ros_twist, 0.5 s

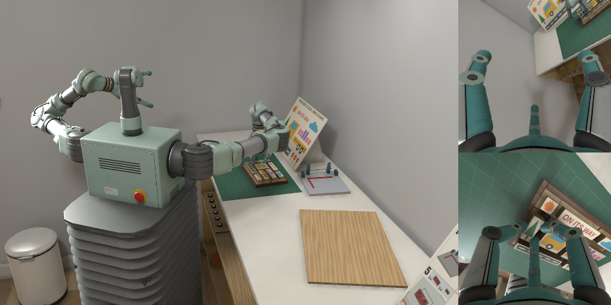R 612 -256 34, 1 2 -100, -81 -58 -1, 24, tips 0 -23 147, 16 9 146, -16 9 146. L 438 192 365, 77 -52 -37, -64 -64 -43, 142, tips 0 82 147, 71 -41 147, -71 -41 147. Base. Camera -1076 -716 846, 86 31 -40, 33 -94 -1

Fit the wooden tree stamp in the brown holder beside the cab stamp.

right_twist: {linear: {x: 0.000, y: 0.001, z: 0.000}, angular: {x: 0.00, y: 0.00, z: 0.00}}
right_gripper: {position: 0.029}
right_thumb: {thumb_x: 0.000, thumb_y: -0.012, thumb_z: 0.002}
right_index: {index_x: 0.007, index_y: 0.005, index_z: 0.001}
right_middle: {middle_x: -0.006, middle_y: 0.007, middle_z: 0.001}
left_twist: {linear: {x: 0.000, y: 0.000, z: 0.000}, angular: {x: 0.00, y: 0.00, z: 0.00}}
left_gripper: {position: 0.142}
left_thumb: {thumb_x: 0.000, thumb_y: 0.000, thumb_z: 0.000}
left_index: {index_x: 0.000, index_y: 0.000, index_z: 0.000}
left_middle: {middle_x: 0.000, middle_y: 0.000, middle_z: 0.000}
cmd_vel: {linear: {x: 0.000, y: 0.000}, angular: {z: 0.000}}
